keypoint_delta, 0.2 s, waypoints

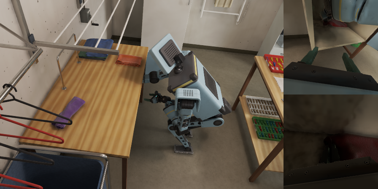R -244 1555 1737, -68 70 22, -4 -34 94, 7. L 152 1508 1563, -76 39 52, 57 2 82, 80. Base. Camera 1994, 4 69 73, 100 -6 0

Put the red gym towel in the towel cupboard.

R501499500502500505503504496 L499500499503501502501502503 B500500500
